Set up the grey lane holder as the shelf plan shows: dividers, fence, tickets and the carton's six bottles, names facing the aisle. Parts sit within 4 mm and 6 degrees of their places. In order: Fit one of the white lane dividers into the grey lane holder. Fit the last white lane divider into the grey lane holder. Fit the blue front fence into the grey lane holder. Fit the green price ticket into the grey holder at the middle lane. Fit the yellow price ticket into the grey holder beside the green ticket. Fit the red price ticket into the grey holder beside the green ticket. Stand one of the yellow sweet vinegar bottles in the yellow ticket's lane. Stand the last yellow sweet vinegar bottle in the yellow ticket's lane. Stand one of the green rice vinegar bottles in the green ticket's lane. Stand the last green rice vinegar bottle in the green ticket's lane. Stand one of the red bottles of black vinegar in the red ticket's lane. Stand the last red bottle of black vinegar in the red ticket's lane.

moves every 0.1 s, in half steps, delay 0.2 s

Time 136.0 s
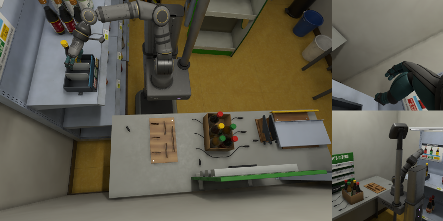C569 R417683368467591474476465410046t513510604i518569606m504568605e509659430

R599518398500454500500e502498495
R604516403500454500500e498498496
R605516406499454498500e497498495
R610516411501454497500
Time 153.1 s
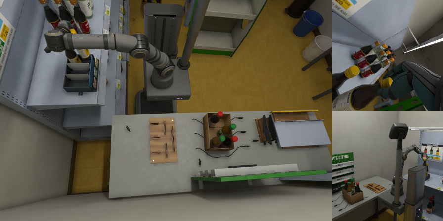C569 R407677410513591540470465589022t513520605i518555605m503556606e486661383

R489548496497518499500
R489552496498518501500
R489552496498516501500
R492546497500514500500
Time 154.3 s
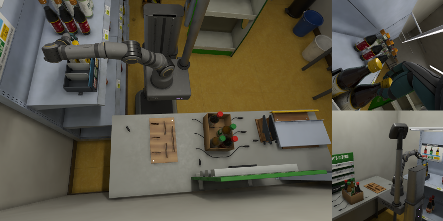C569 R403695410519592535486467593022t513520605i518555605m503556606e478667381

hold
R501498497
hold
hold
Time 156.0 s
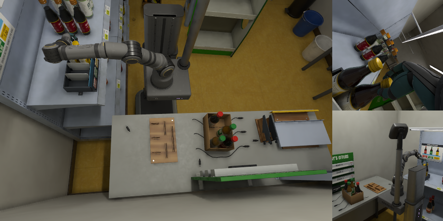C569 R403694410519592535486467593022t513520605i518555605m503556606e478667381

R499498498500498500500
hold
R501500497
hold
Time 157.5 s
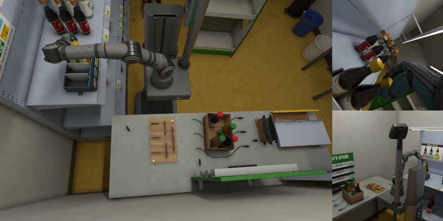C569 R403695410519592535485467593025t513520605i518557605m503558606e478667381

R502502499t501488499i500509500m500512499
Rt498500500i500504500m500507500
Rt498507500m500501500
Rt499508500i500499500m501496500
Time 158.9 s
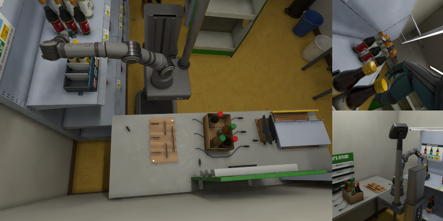C569 R404687408518592536483467593047t513509604i518569605m504569606e480666380

R557504379501452502500
R564514375500450500500
R570518374500450500500
R575518376500450500500
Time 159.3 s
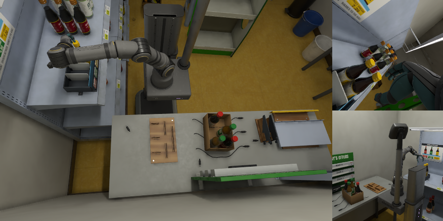C569 R412684389507592540458466584047t513509604i518569605m504569606e494658379

R581518378500450500500
R584516381500450500500
R588516384500452500500
R591516386500452500500
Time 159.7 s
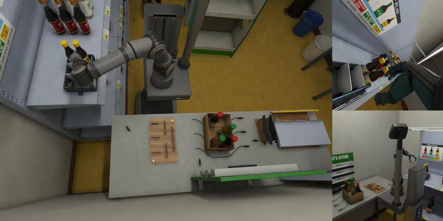C569 R425687368495591540436466569047t513509604i518569605m504569606e506653383

R595518389500454500500
R599518394500454500500
R603516396500454500500
R606516399499454498500
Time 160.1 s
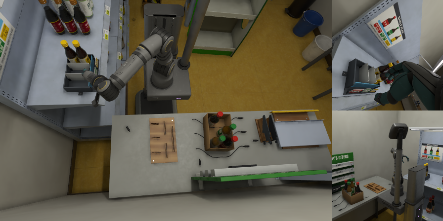C569 R438689352485591538422465552047t513509604i518569605m504569606e513651387

R609516404499454498500
R611516408499454498500
R613516413500454500500
R617516416500454500500
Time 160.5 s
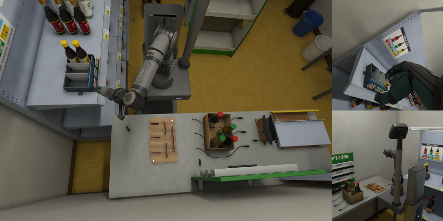C569 R455692336475591533411465529047t513509604i518569605m504569606e516650389

R621518421500454500500
R623516424500454500500
R625516428500454500500
R625516432500456500500
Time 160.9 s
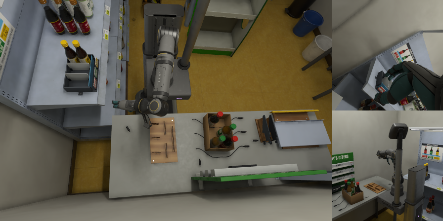C569 R474695322467591525407465505047t513509604i518569605m504569606e519650389

R628516438499456498500
R629518441499456498500
R633518444499454498500
R633516448500454500500
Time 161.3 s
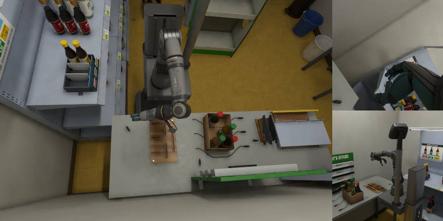C569 R495697310461591516409465481047t513509604i518569605m504569606e521651386

R635516454500454500500
R636516460500454500500
R638516464499454498500e516510470
R638518468499454498500
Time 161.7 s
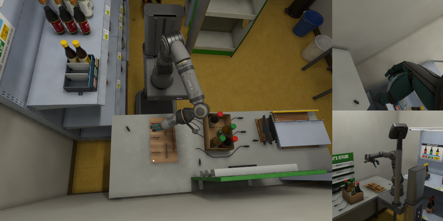C569 R517700302458591505417464457047t513509604i518569605m504569606e525652382

R638516473499454498500
R641516478499454498500
R641516482498452501500
R641518487500452500500
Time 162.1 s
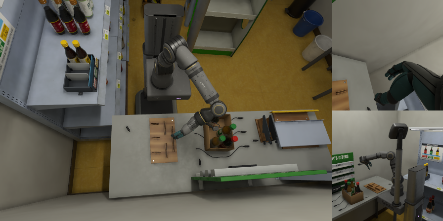C569 R544703296459591493433464435047t513509604i518569605m504569606e528654376

R640518494500452500500
R640518499499452498500
R640518505499452498500
R638522508499450498500
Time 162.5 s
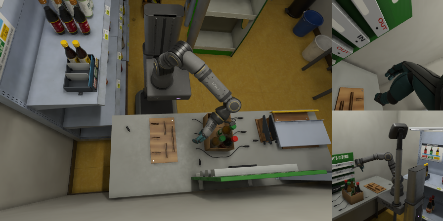C569 R567706294462591482453464419047t513509604i518569605m504569606e534657372

R633528513499452498500
R621536514499454498500
R594544514499462498500
R563548511499472498500e514514484
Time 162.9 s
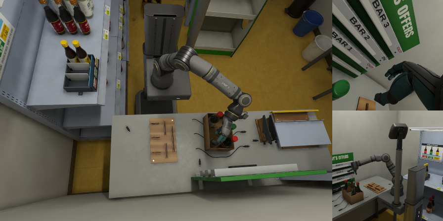C569 R590711295469591472476464410047t513509604i518569605m504569606e540661369

R533536508499482498500
R512520503
hold
R497500499500500500500
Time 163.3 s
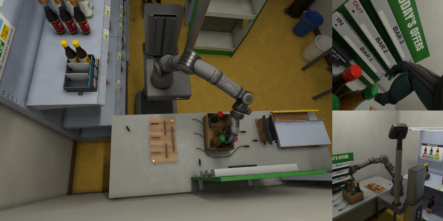C569 R599717297473591468488464408047t513509604i518569605m504569606e542662367

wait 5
R496498500
hold
hold
R496500500
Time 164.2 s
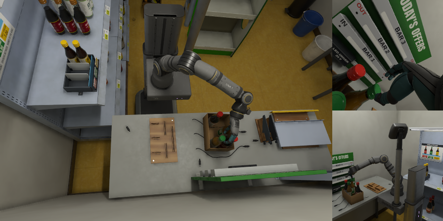C569 R598717297473591468488463408047t513509604i518569605m504569606e542662367

hold
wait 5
R496516497
R496534497
R496546497
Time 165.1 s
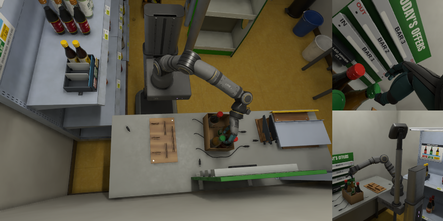C569 R598717297473591468488463408047t513509604i518569605m504569606e542662367

R496546497
R497538499
R497530499
R497518499
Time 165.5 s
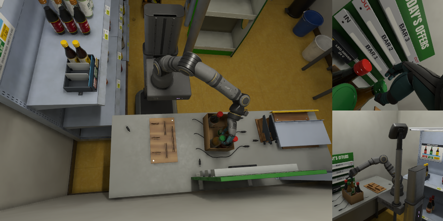C569 R598725296473591468488464408047t513509604i518569605m504569606e543664365

hold
hold
hold
hold
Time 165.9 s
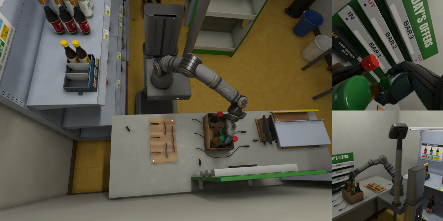C569 R598728296473591468488463408047t513509604i518569605m504569606e544664365

Rt499514500i500489500m500488500
Rt499515500m500489500
Ri500489500m500489500
Rt500508500i500494500m500494500
Rt501510499i500494500m500490498
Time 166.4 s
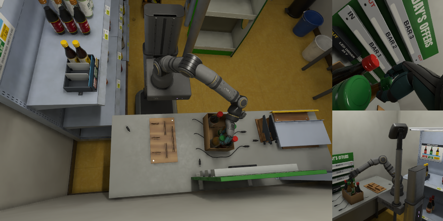C569 R598728296473591468488464408027t512520605i518559605m504560606e544664365

Rt501515498i499491499m500489497
Rt502518496i499489498
Rt501519496i499487497
Rt501519495i499487496
Ri499489496
hold
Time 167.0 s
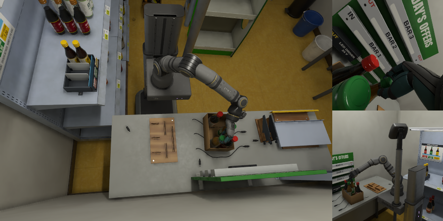C569 R598727296473591468488464408023t512520606i518556606m503557607e543664365

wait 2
R497498499
R497492499
R497482499500498500500
R497466499500496500500
R497442499499492498500
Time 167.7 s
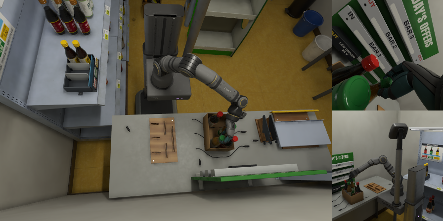C569 R598727297473591468488464407023t512520606i517556606m503557607e543664365

R498420501499490498500
R498396501500488500500
R496380502498486501500
R494368501498484501500
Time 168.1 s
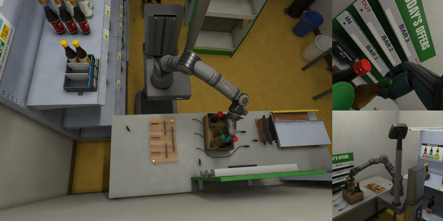C569 R598718296475591467492464407023t513520606i517555606m503556606e540660369

R489364501500484500500
R479364497500486500500
R467370496500490500500
R447384492
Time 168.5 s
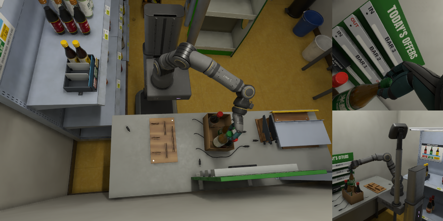C569 R597695296478591465501464407023t513520606i517555606m503556607e535656375

R430400490
R409420487500504500500
R391440487500508500500
R376460487500512500500
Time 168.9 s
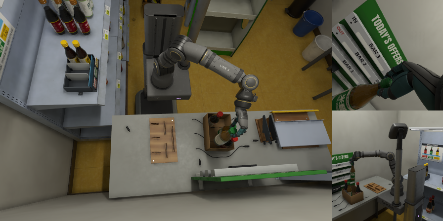C569 R587678295479591464503464407023t513520606i517555606m503556606e530652382

R366474490498516501500
R361484493501518502500
R358490496501518502500
R356494501500518500500
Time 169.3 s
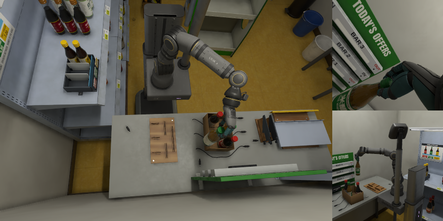C569 R569673293476591465497464407023t513520606i517555606m503556606e525650393

R354496507500518500500
R354496511500518500500
R356496515500516500500
R358498518500516500500e501506553
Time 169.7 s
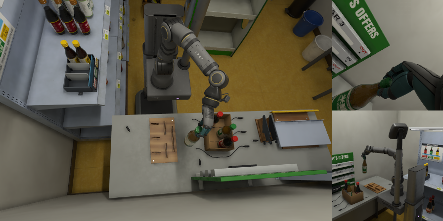C569 R542672294472591469487464408023t513520606i517555606m503556606e523650403

R358498525500516500500
R360496528501518502500
R360496533501518502500
R362496536501518502500
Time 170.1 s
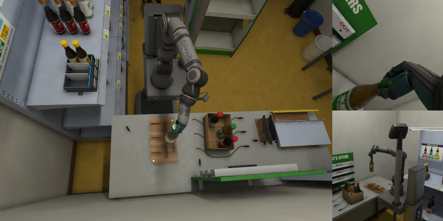C569 R519673297469591471478464409023t513520606i517555606m503556606e523651412

R362496541500516500500
R365496546500516500500
R366496550500516500500
R368498553501518502500
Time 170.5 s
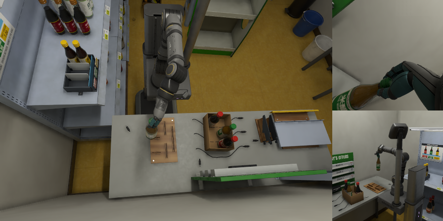C569 R499672303467591474471464411023t513520606i517555606m503556606e522652417

R370498557501518502500
R372498561501518502500
R373498564500516500500
R375496568500516500500
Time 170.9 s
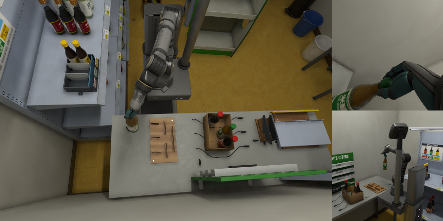C569 R477672312464591477463464414023t513520606i517555606m503556606e521653421

R377496571500516500500
R379496577501518502500
R383498579501518502500
R386498585501518502500
